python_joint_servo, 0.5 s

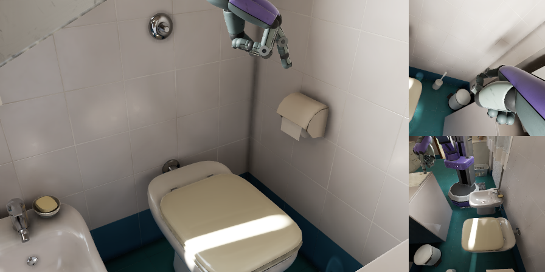R joints -37 112 166 -21 -81 34, 643 373 923, 0 0 -100, 100 0 0, 0, tips 33 79 95, 29 110 116, 5 29 75, -8 26 72, -19 29 68. Torso joints 383. Camera 538 -154 1115, 7 86 -50, 100 -8 0
arm.servo_j([-0.637, 1.954, 0.166, -0.369, -1.420, 0.592])
arm.gripper.move(0.000)
arm.move_thumb(0.033, 0.079, 0.095)
arm.move_index(0.029, 0.110, 0.116)
arm.move_middle(0.005, 0.029, 0.075)
arm.move_ring(-0.008, 0.026, 0.072)
arm.move_little(-0.019, 0.029, 0.068)
torso.move(0.383)

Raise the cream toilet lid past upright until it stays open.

arm.servo_j([-0.594, 1.834, 0.140, -0.145, -1.333, 0.656])
arm.move_thumb(0.033, 0.078, 0.094)
arm.move_ring(-0.008, 0.026, 0.068)
arm.move_little(-0.018, 0.029, 0.064)
